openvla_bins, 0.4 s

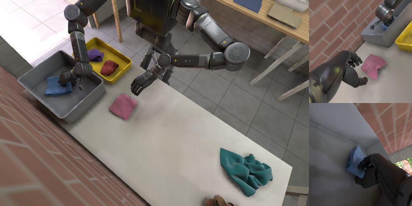R -555 -118 970, -33 25 91, -93 8 -36, 28, tips 15 27 124, 21 70 125, 4 71 125, -13 69 122, -28 70 109. L -89 -84 851, -28 51 81, 81 -32 49, 49, tips 15 -15 124, 21 -79 125, 4 -80 126, -13 -79 121, -27 -82 109. Base. Camera 892, 7 -42 -90

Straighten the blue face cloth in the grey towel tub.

125 128 126 127 123 130 47 127 126 130 128 125 129 128 123 129 128 123 128 128 124 128 128 128 128 128 128 128 132 128 128 128 128 128 128 128 128 128 128 128 128 128 128 128 128 128 128
